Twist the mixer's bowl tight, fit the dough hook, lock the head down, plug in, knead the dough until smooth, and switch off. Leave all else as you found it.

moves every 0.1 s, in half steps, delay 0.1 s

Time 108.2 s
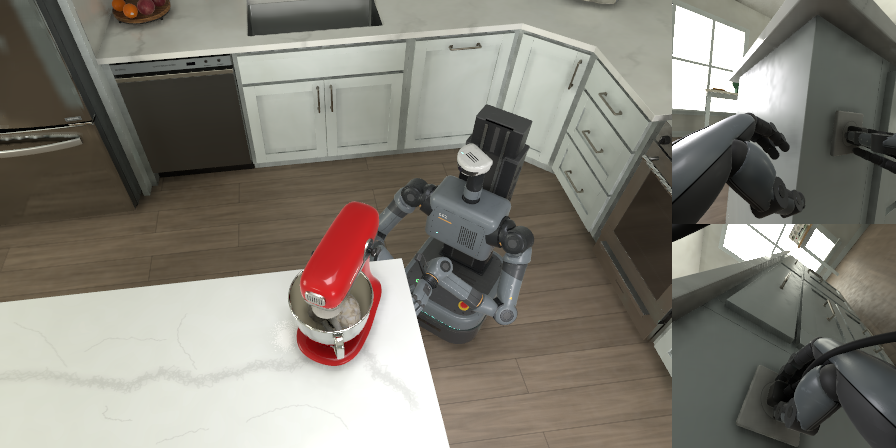C549 R511887496507495400402517492023t512528623i525565625m506569625r487557621e533940615 L548898496421555472500546589055t517489624i527417624m506417624r484417621e655940516

R500500500499502502500e500500504 L500500500
R502500501
R499500502 L499500502
L496500502
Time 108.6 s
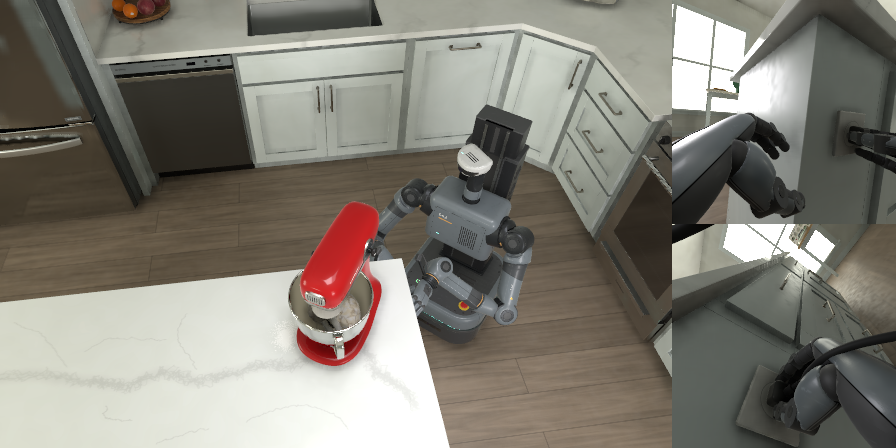C549 R511887496507495400402516492023t512528623i525566625m506569625r487557621e532940616 L548898496421555472500545589055t517489624i527417624m506417624r484417621e655939516

hold
hold
hold
R499500502500500500500t506528491i499482494m500489497 L509498501502498501500
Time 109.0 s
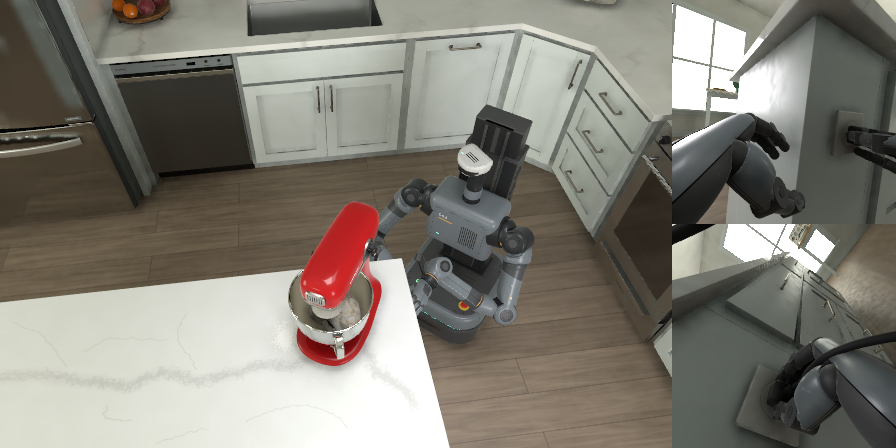C549 R511887496507495400402516492023t512528623i525565625m506569625r487557621e532940616 L548898496421555472500545589055t517489624i527417624m506417624r484417621e655939516

R500500500t500501500i500499500m500499500 L516494500503496502500
Rt500499500i500501500m500501500r500501500 L519492499506494501500
Rt500499500i500502500m500502500r500502500 L517494498506494501500
R501500498t500499499i500502499m500502499r500503500 L517494498505494503500
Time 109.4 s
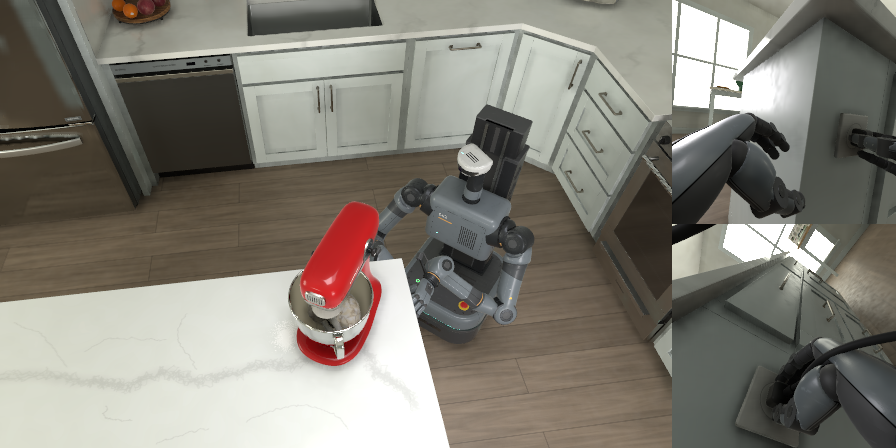C549 R511887496507495400402517492027t512525623i525567626m506570626r486557621e532940616 L550897496421555472498543590055t517489624i527417624m506417624r484417621e655940517

R501500503i500503500m500503500r500504500 L519492499505494503500
R498502520t502493500i501507500m500507500r499511500 L519492499506494501500
R498506540t504488501i501511500m500512500r499517500 L519492499508494502500
R501512563503502502500i501511499m500511499r499514500 L521490500508494502500
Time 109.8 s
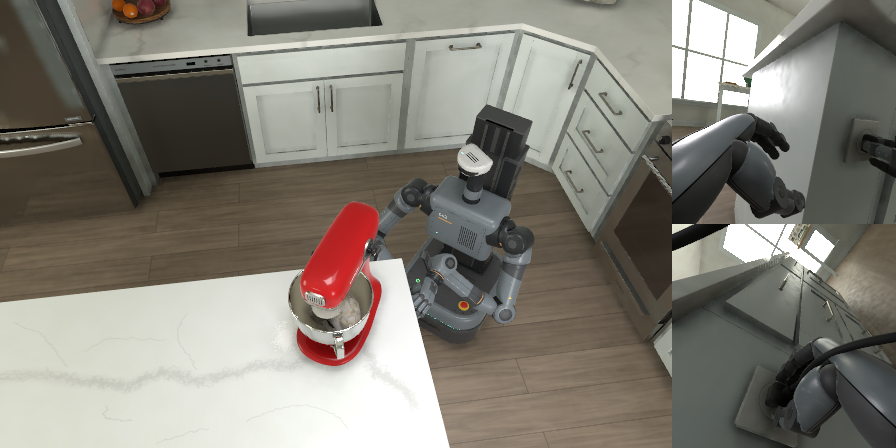C549 R510888497507495400402517492033t512523623i526570626m506574625r486563621e533940617 L554896496421555471493539592055t517489624i527417624m506417624r484417621e654941519

R503520575508504507500m500505499r499512500e510504579 L521490500506492501500
R514530564514510512500t501498500m500500499e510500566 L521492500505492503500
R523538543521516516500i500501500m500498500e512502539 L521492500507494504500
R530540531524520518500t501500500r500502500e511504520 L520492498508494502500
